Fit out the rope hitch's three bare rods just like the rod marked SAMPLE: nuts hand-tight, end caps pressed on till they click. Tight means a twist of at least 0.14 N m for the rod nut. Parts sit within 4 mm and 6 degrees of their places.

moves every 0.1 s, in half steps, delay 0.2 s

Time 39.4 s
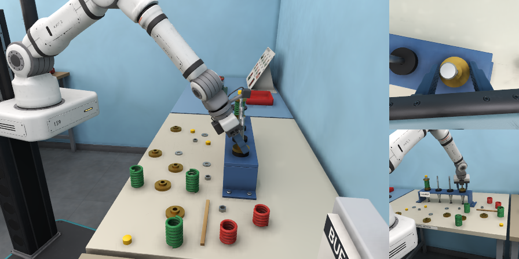C522 R538596452551585508515500401051e441485471

R500500500
hold
hold
hold
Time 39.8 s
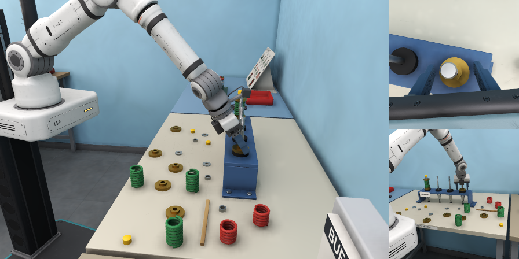C522 R538595452551585508515500401064e441484471

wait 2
R489494499
R475488496
R453480496498496499500
R431482499499488502508
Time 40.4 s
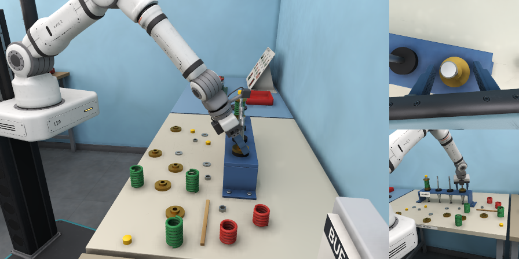C522 R537595452551586508515500401064e441484471

R414492511499464502500
R406510527500438500500
R406528540502416501500
R406540549502404501500
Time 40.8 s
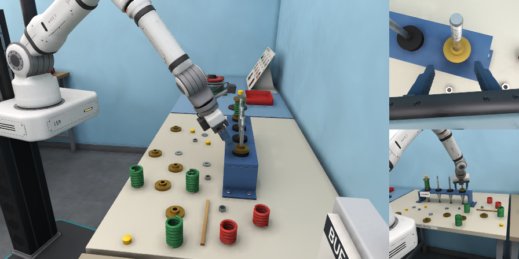C522 R524592452550586513526499403072e435476469

R404544553501398503500
R400546553501396503500
R401546551501396503500
R403550546502400501500
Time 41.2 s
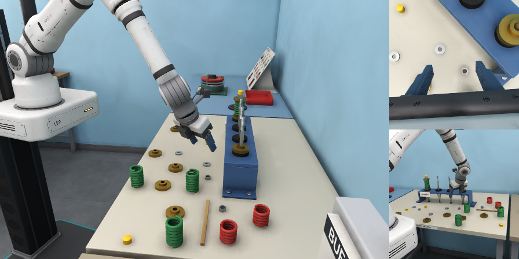C522 R505599461533586540578499437072e433477464

R424558536502420501500
R447564525501446503500
R474554512499472502500
R489538504
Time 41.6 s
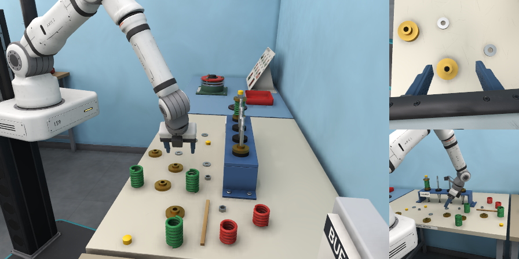C522 R487609470502586551600499498072e437483463

R497518501500498500500
hold
R500500500
hold
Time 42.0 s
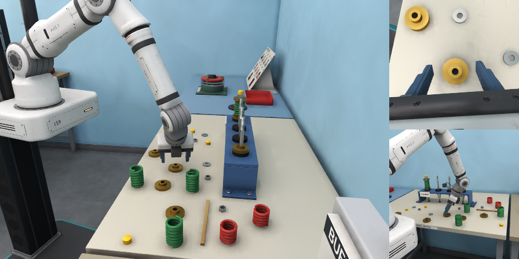C522 R483618471495586551599500511072e441489462

R498502499
R500512500
R500522500500500500489
R502528501
R502528501
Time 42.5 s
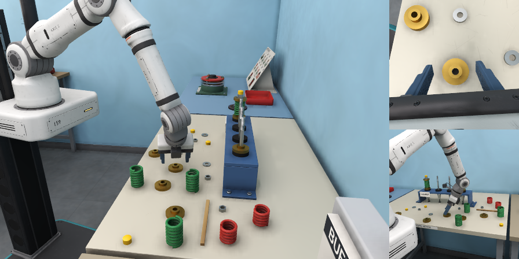C522 R483619471495586551599500511072e441490462

R499518502
hold
hold
R500500500500500500475
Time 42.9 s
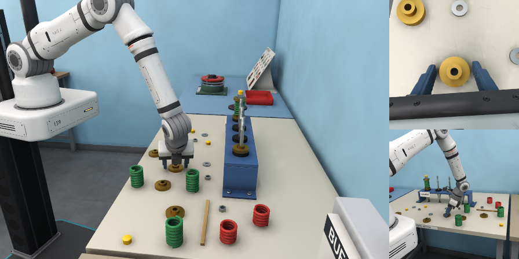C522 R484624471494586551599500511061e443494461

R500500500
hold
hold
hold
